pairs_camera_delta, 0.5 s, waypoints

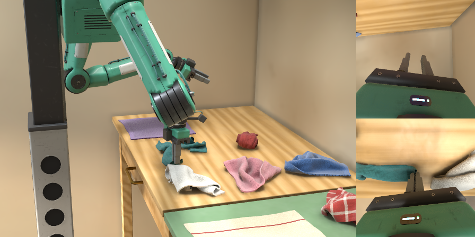R -6 141 1798, -1 96 28, 42 25 -87, 2. L 117 -168 2208, 87 39 32, -9 -51 86, 30. Base. Camera 846, 0 -95 -30

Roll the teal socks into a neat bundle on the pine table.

R: position x=+0 y=+6 z=+0 rotation rx=+0.0 ry=+0.1 rz=+0.0 grip=-2 | L: position x=+0 y=+0 z=+1 rotation rx=+0.0 ry=+0.0 rz=+0.0 | base forward=+0 left=+0 turn_left=+0.0
